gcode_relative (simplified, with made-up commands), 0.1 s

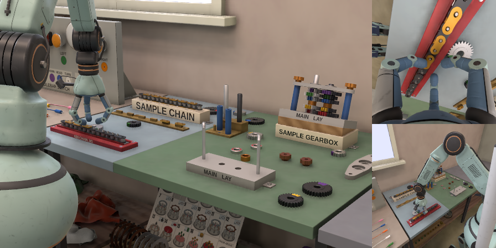R 358 241 39, -2 1 -100, 100 -3 -2, 31, tips 0 -24 133, 20 12 133, -21 12 132. Base. Camera -635 -969 480, 73 62 -28, 64 -77 -1

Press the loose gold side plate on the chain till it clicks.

G91 G1 X0.9 Y0.0 Z-2.8 A-0.1 B-0.5 C0.1 S31.8
